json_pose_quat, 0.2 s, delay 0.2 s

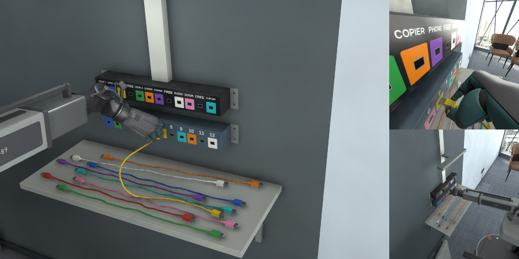R 782 -53 153, 54 3 -84, 4 -100 -1, 0, tips 17 38 122, 16 62 122, 7 33 70, -8 28 64, -17 31 56. Base. Camera -254 -810 820, 76 45 -46, 49 -87 -5
{"arm": {"position": [0.782, -0.053, 0.153], "rotation": [0.009, -0.959, -0.016, -0.284], "gripper": 0.000, "thumb": [0.017, 0.038, 0.122], "index": [0.016, 0.062, 0.122], "middle": [0.007, 0.033, 0.070], "ring": [-0.008, 0.028, 0.064], "little": [-0.017, 0.031, 0.056]}, "base": [0.000, 0.000, 0.000]}

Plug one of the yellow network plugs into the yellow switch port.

{"arm": {"position": [0.778, -0.053, 0.154], "rotation": [0.010, -0.958, -0.017, -0.285], "thumb": [0.022, 0.072, 0.102], "index": [0.023, 0.026, 0.105], "ring": [-0.009, 0.029, 0.063], "little": [-0.017, 0.031, 0.057]}}
